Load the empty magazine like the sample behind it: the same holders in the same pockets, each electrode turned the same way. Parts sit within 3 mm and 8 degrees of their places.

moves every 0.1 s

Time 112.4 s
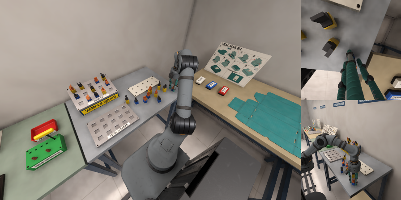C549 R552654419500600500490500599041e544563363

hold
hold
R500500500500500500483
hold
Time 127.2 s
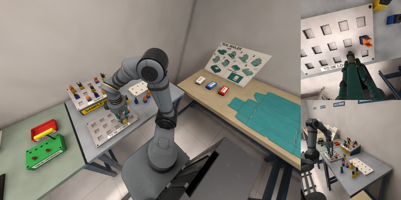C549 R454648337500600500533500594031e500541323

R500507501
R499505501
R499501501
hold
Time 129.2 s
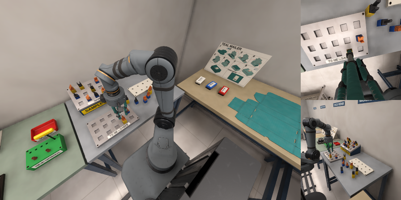C549 R454630337499600500533500594039e508539321

R507477510
R511488515
R516496524501501499500
R522499534501502499500
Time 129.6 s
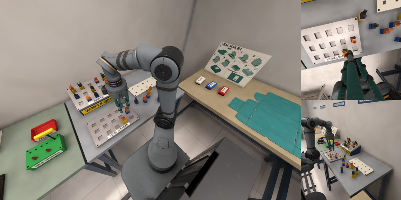C549 R459623344500600500534500594039e512539321

R529500542500502500500
R533501545500502500503
R535502547
R534504547501502499500
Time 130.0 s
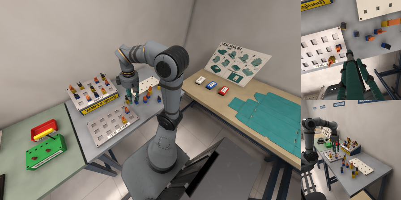C549 R473624363500600499536501593042e515539324

R533508547
R531514545501502500500
R525522537
R517526526
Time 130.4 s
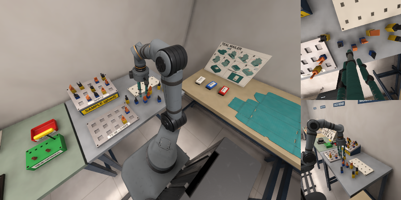C549 R486630381499600499539501592042e516542333

R509524513
R502517505
R500508501
hold
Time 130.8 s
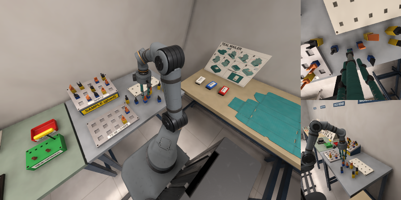C549 R489638385500600500539500592042e516543337

hold
R499507500501501500500
R499515501
R500522501500501500500
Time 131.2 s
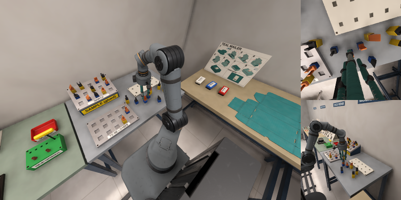C549 R488641385500600501540499592042e515544338

R500527501e498508510
R500526500
R500521500
R500514500
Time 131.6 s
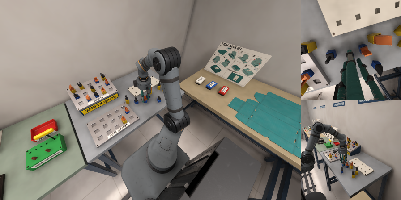C549 R488652386500600500540500592042e514547342

R500509500500500500482
hold
R500501500
hold
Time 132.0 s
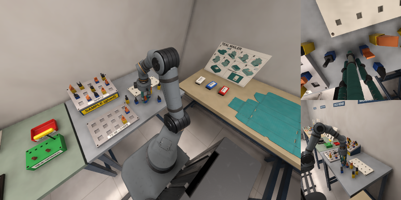C549 R488654386500600500540500592032e513547343

hold
hold
hold
R500500500500500500490
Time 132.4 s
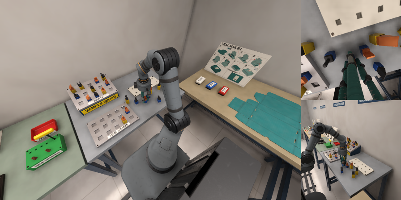C549 R489654386500600500540500592031e513547343

R500499500
R500491500
R499480499500501500500
R497467497500502500500
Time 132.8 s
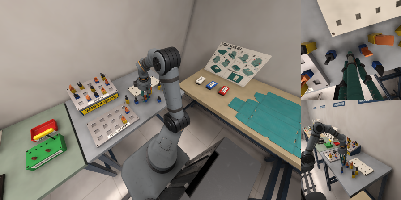C549 R488650385500600500541500591030e514546341

R495458493500504500500
R490453487500507500500
R484454480500511500500
R478462473499514499500
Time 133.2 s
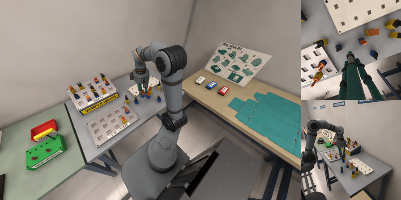C549 R484630380499600501550499586030e516541332

R474472468499517499500
R472482466499520500500
R472490465499522500500
R472495465499523501500
